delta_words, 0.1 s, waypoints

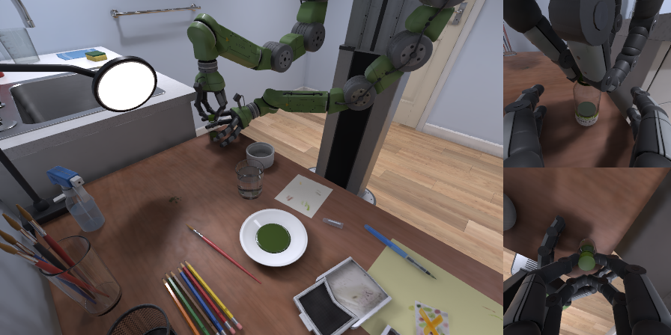R -138 364 765, -1 100 0, -96 -1 27, 17, tips 19 -16 146, 18 16 145, -18 4 145, -18 -5 145. L -141 421 753, -85 25 -46, -48 0 88, 126, tips 19 73 147, 18 -73 147, -18 -73 147, -18 73 146. Camera 459, -1 62 79, 100 1 0

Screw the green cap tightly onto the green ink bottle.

R right 0 ccw 1 close 12t500499500i500500501m500502501r500499501 L right 2 tipaway 0 close 19t500488499i500512500m500512500r500487500
